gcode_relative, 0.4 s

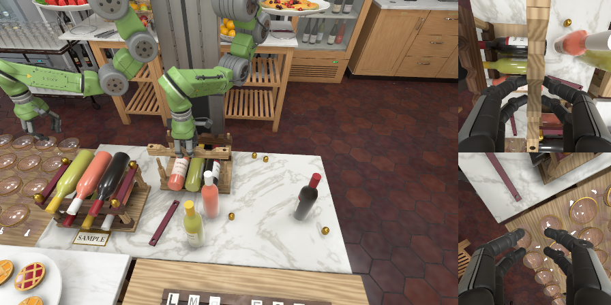R 264 -510 207, 0 0 -100, 91 -42 0, 31, tips 18 -23 146, 18 24 146, -18 23 147, -18 -23 146. L 347 56 234, 0 0 -100, 100 2 0, 17, tips 18 17 145, 18 -16 145, -18 -17 145, -18 16 145. Base. Camera 886 233 809, -69 -5 -73, -7 100 0

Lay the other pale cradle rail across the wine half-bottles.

T1 G91 G1 X0.4 Y0.1 Z-0.1 A0.0 B0.0 C0.0 S30.6
T2 G91 G1 X-6.6 Y-0.4 Z-22.1 A0.0 B-0.2 C-0.3 S2.1
